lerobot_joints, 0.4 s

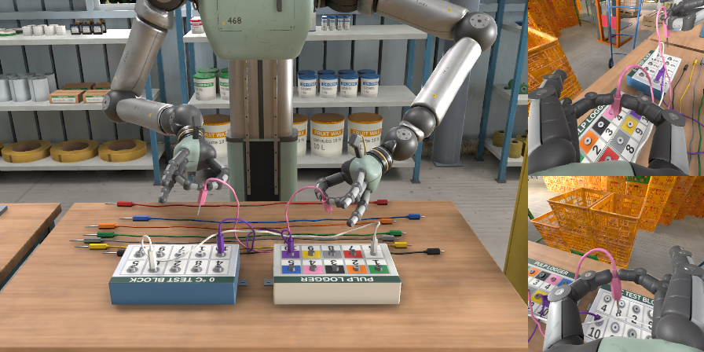R joints 1 30 -39 119 18 -38 102, 576 -93 237, 89 28 -35, 34 -93 13, 6, tips 0 -14 129, 23 81 144, 0 10 131, -23 81 144. L joints 56 64 -103 104 14 9 145, 552 154 197, 56 -75 -34, -82 -57 -9, 7, tips 0 15 128, 23 -77 145, 0 -10 130, -23 -77 145. Torso joints 881. Base. Camera 1563 67 671, -92 -3 -38, -3 100 -2
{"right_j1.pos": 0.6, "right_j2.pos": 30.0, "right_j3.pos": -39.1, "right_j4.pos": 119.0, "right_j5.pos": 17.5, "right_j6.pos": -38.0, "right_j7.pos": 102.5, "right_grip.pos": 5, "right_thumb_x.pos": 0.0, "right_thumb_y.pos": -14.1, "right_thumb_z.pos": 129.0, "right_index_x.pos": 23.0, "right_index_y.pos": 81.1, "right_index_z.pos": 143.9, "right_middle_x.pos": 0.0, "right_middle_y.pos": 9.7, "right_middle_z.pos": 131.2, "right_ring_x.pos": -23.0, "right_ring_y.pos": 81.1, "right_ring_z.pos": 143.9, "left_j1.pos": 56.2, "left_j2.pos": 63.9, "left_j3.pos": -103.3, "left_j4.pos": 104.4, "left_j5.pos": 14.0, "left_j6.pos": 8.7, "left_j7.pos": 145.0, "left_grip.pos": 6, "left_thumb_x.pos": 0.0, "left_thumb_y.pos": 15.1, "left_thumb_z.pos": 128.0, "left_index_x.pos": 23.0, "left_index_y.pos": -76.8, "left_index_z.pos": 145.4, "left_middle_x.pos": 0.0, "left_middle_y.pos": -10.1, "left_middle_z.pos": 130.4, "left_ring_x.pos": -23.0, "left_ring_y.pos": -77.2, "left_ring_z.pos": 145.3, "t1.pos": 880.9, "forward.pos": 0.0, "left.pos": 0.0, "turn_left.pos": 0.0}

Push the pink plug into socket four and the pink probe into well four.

{"right_j1.pos": 1.3, "right_j2.pos": 18.0, "right_j3.pos": -41.7, "right_j4.pos": 102.0, "right_j5.pos": 28.6, "right_j6.pos": -19.2, "right_j7.pos": 101.9, "right_grip.pos": 0, "right_thumb_x.pos": 0.0, "right_thumb_y.pos": 5.9, "right_thumb_z.pos": 114.0, "right_index_x.pos": 23.0, "right_index_y.pos": 81.2, "right_index_z.pos": 143.9, "right_middle_x.pos": 0.0, "right_middle_y.pos": -21.3, "right_middle_z.pos": 103.2, "right_ring_x.pos": -23.0, "right_ring_y.pos": 81.2, "right_ring_z.pos": 143.9, "left_j1.pos": 46.8, "left_j2.pos": 49.5, "left_j3.pos": -100.8, "left_j4.pos": 84.7, "left_j5.pos": 29.2, "left_j6.pos": 17.5, "left_j7.pos": 150.2, "left_grip.pos": 0, "left_thumb_x.pos": 0.0, "left_thumb_y.pos": -6.1, "left_thumb_z.pos": 111.9, "left_index_x.pos": 23.0, "left_index_y.pos": -76.9, "left_index_z.pos": 145.3, "left_middle_x.pos": 0.0, "left_middle_y.pos": 20.9, "left_middle_z.pos": 102.4, "left_ring_x.pos": -23.0, "left_ring_y.pos": -77.3, "left_ring_z.pos": 145.2, "t1.pos": 880.4, "forward.pos": 0.0, "left.pos": 0.0, "turn_left.pos": 0.0}
